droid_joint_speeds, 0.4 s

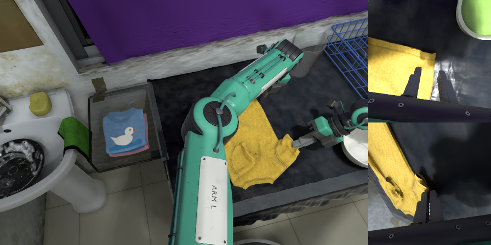R joints 77 68 -103 119 -76 37 51, 479 -210 778, 11 66 -74, -24 -71 -66, 3. L joints 90 -16 -108 44 93 -79 -121, 686 -160 815, 13 11 -99, -3 -99 -11, 30. Torso joints 541. Base. Camera 205 209 1536, 52 -9 -85, -25 -97 -6

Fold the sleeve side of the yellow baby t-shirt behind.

[0.00, 0.00, 0.00, 0.00, 0.00, 0.00, 0.00, 0.99, -0.03, -0.06, -0.01, -0.13, -0.01, -0.02, -0.06, 0.70, 0.000, 0.000, 0.000, 0.000]
